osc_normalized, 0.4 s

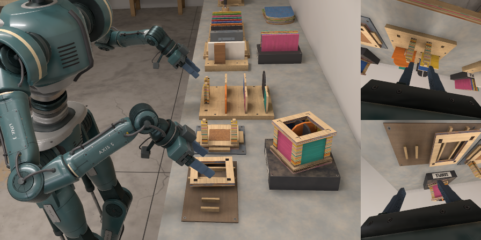R 553 -197 131, 63 28 -73, -40 92 0, 82. L 383 376 117, 69 12 -72, -17 98 0, 36. Base. Camera 759 -1009 758, -27 82 -51, 96 27 -6

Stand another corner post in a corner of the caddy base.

[0.000, 0.000, 0.000, 0.000, 0.000, 0.000, -0.49, 0.063, 0.088, -0.102, 0.000, 0.000, 0.000, 0.34, 0.000, 0.000, 0.000]
